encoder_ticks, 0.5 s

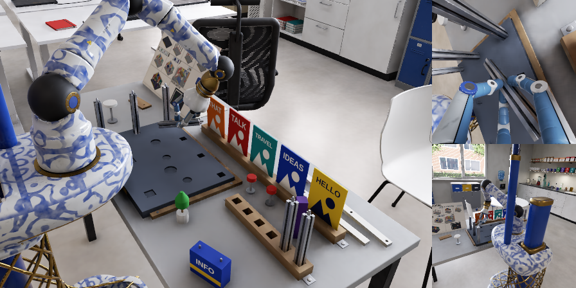R joints -35 55 -44 100 62 80 21, 452 143 97, -34 45 -82, 40 -73 -56, 12, tips 0 -10 143, 15 6 145, -14 7 145. Torso joints 576. Base. Camera -68 -880 735, 46 71 -54, 84 -54 2
1646,2675,1545,3188,2755,2962,2284,12,0,-10,143,15,6,145,-14,7,145,576,0,0,2048

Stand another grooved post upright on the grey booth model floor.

1529,2677,1438,3215,2637,2946,2462,0,0,-7,142,-11,1,130,11,1,130,576,0,0,2048
